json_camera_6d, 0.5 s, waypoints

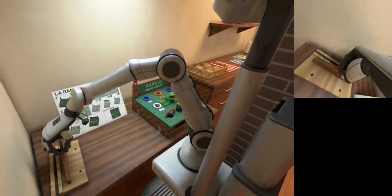R -408 253 706, -6 85 52, -86 23 -46, 7, tips 21 54 176, 33 82 178, 9 82 177, -14 57 87, -30 57 78. Base. Camera 705, 5 -85 -52
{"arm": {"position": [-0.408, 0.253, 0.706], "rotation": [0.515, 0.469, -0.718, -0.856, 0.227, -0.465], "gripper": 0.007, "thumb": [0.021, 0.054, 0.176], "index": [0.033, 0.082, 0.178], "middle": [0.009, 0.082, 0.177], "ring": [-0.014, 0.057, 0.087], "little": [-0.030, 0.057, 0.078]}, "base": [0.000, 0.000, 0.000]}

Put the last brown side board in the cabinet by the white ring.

{"arm": {"position": [-0.408, 0.246, 0.702], "rotation": [0.511, 0.464, -0.724, -0.858, 0.223, -0.462], "gripper": 0.000, "thumb": [0.023, 0.071, 0.170], "index": [0.031, 0.073, 0.175], "middle": [0.009, 0.073, 0.174], "ring": [-0.015, 0.059, 0.081], "little": [-0.030, 0.059, 0.073]}, "base": [0.000, 0.000, 0.000]}
